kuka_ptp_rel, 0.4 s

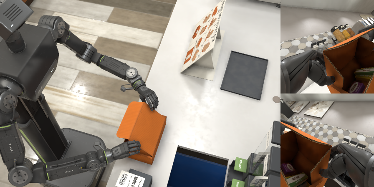R joints 18 38 -43 94 16 5 32, 560 -97 1021, 55 55 -63, 58 29 76, 37, tips 12 16 104, 18 67 106, 4 64 105, -10 60 102, -23 62 92. L joints 8 23 -16 90 105 -27 -71, 565 120 1019, 52 -57 -63, -57 32 -76, 40, tips 12 -14 104, 18 -69 105, 3 -65 105, -11 -62 102, -23 -64 92. Torso joints 891. Base. Camera 815 -641 2323, -20 53 -83, 95 32 -3

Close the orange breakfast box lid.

R: PTP_REL {A1 0.47, A2 3.35, A3 -0.09, A4 1.53, A5 1.22, A6 0.49, A7 1.48}
R: GRIP(36.3)
R: SET_thumb({thumb_x -0.1, thumb_y -2.9, thumb_z 0.1})
R: SET_index({index_x 0.3, index_y 1.2, index_z -0.7})
L: PTP_REL {A1 -0.02, A2 0.01, A3 -0.02, A4 0.05, A5 -0.04, A6 0.04, A7 0.03}
L: GRIP(40.1)
L: SET_thumb({thumb_x 0.0, thumb_y 1.7, thumb_z 0.0})
L: SET_index({index_x -0.5, index_y -1.5, index_z 0.2})
